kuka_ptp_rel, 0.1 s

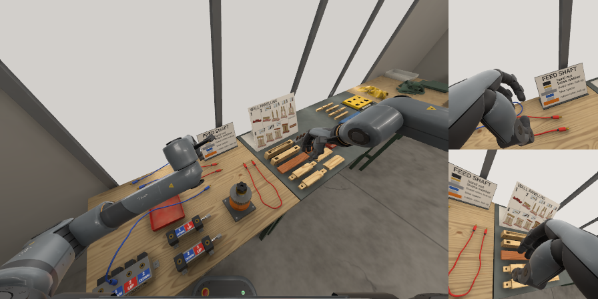R joints 14 102 -14 117 -100 52 -145, 502 -308 351, 0 0 -100, 100 0 0, 27, tips 17 25 124, 25 68 124, 6 69 125, -15 69 121. L joints 26 41 -45 127 4 -90 103, 555 105 302, 31 -30 -90, -81 -57 -9, 14, tips 17 -25 107, 26 -68 109, 6 -44 75, -13 -40 67. Torso joints 792. Base. Camera 131 0 748, 70 0 -71, 0 -100 0

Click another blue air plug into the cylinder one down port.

R: PTP_REL {A1 0.00, A2 0.11, A3 0.07, A4 0.01, A5 0.13, A6 0.01, A7 -0.02}
L: PTP_REL {A1 -0.07, A2 -0.78, A3 0.29, A4 0.56, A5 0.34, A6 -2.99, A7 3.57}
L: GRIP(14.5)
